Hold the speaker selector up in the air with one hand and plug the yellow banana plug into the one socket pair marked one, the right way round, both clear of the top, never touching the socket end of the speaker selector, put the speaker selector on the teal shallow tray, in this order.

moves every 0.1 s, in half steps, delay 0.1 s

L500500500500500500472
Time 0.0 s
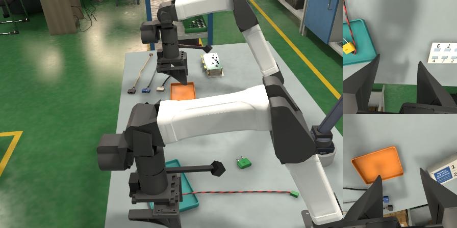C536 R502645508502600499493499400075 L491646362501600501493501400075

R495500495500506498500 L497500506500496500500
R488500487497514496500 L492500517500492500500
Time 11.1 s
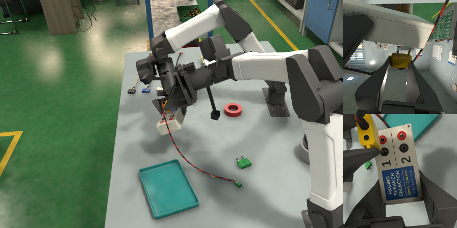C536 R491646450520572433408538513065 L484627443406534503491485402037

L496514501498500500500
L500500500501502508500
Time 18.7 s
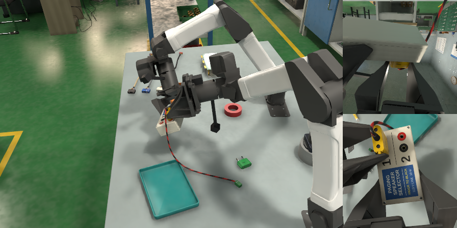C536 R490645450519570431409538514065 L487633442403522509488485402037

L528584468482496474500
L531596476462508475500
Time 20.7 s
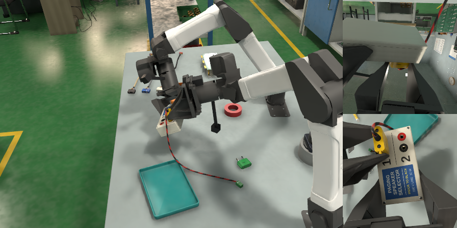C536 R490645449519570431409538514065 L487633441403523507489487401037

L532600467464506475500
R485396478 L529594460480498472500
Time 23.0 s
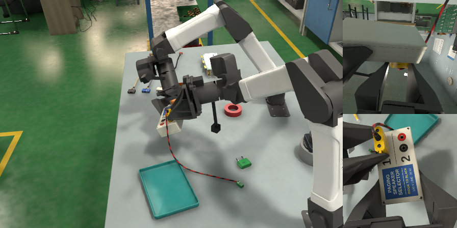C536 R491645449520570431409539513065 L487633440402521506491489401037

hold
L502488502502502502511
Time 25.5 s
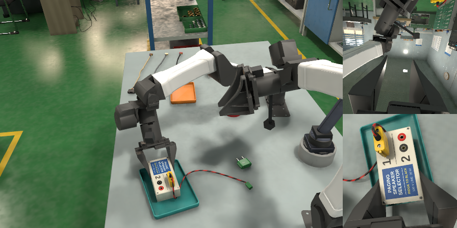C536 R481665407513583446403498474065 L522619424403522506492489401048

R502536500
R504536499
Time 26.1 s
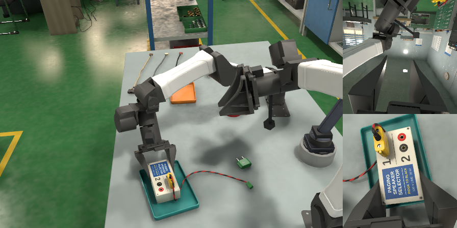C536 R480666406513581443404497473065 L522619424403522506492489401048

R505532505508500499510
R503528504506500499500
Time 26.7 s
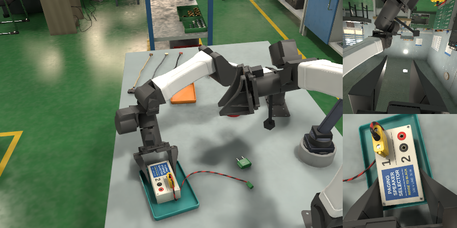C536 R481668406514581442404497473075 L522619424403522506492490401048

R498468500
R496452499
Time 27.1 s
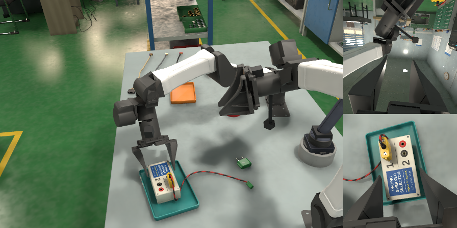C536 R480659406513580442404496473075 L522619424403522506492490401048

R518426516498498502500
R525412521
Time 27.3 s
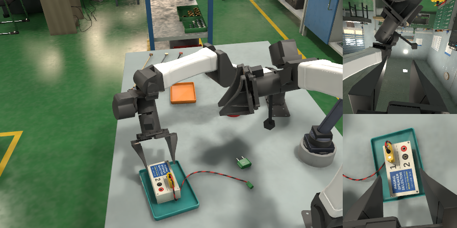C536 R480653407512580442404495473075 L522619424403522506492490401048

R530400526498500502500
R528412524498500502500
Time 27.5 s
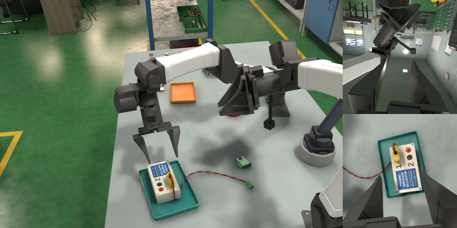C536 R483647408513580442404496473075 L522619424403522506492490401048

R521432519498500502500
R512460514
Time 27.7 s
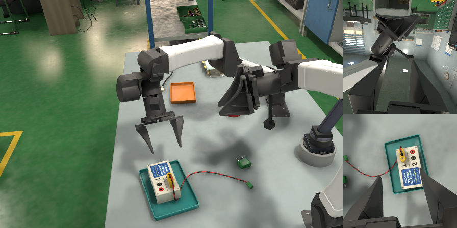C536 R485640410513580442404495473075 L522619424403522506492490401048

hold
R503486508
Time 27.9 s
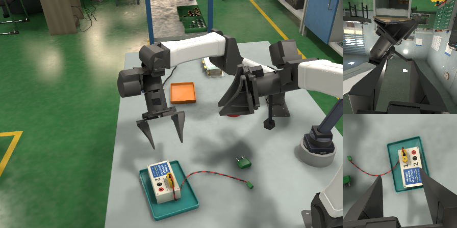C536 R486638411513580442404496473075 L522619424403522506492490401048

hold
hold
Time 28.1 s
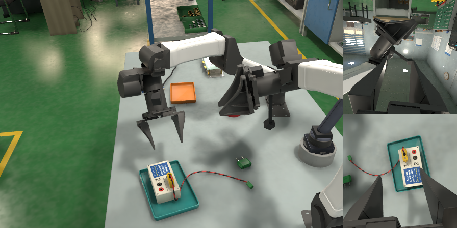C536 R486639411513581442404496473075 L522619424403522506492490401048

hold
hold
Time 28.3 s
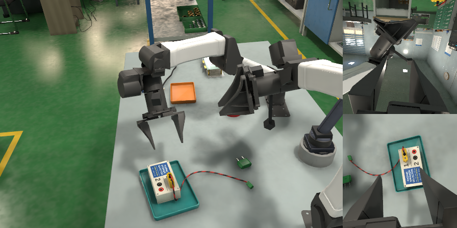C536 R486639411513581442404496473075 L522619424403522506492490401048

hold
hold
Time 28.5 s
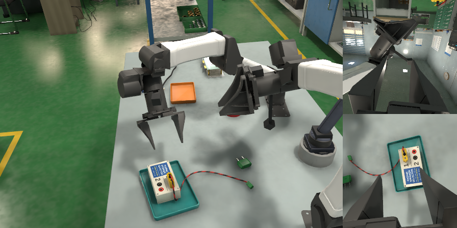C536 R486639411513581442404496473075 L522619424403522506492490401048

hold
hold
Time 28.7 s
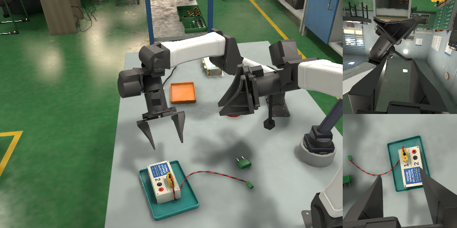C536 R486639411513581442404496473075 L522619424403522506492490401048

hold
hold
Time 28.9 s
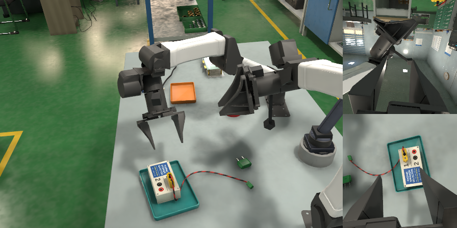C536 R486639411513581442404496473075 L522619424403522506492490401048

done
